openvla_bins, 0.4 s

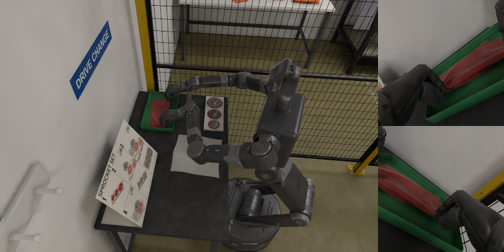R -136 -175 1759, -39 60 70, -92 -32 -24, 1, tips 16 36 124, 21 51 126, 4 52 126, -13 47 121, -27 49 109. L -151 -24 1624, -38 60 71, 92 31 24, 0, tips 15 -32 124, 21 -46 124, 4 -47 124, -12 -47 122, -27 -49 109. Base. Camera 2073, 1 -67 -75

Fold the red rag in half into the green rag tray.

128 128 128 128 128 128 63 127 113 130 128 146 129 128 141 129 128 142 129 128 140 128 128 128 128 128 128 128 63 128 136 130 128 110 130 128 113 129 128 115 128 128 115 128 128 128 128
